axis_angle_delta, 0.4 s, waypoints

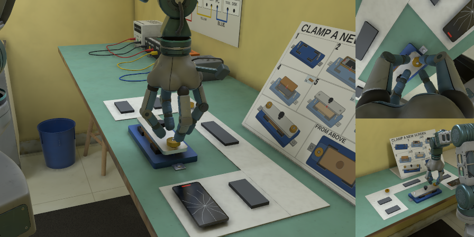R 443 -124 73, 0 0 -100, -89 47 0, 37, tips 0 -28 157, 28 0 157, 0 28 157, -28 0 157. Base. Camera -73 -592 387, 69 61 -39, 67 -74 2

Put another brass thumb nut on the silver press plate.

position: 5.2 3.5 2.4; rotation: 0.00 0.01 1.00 37.7; gripper: 3.8; thumb: 0.0 0.0 0.0; index: 0.0 0.0 0.0; middle: 0.0 0.0 0.0; ring: 0.0 0.0 0.0
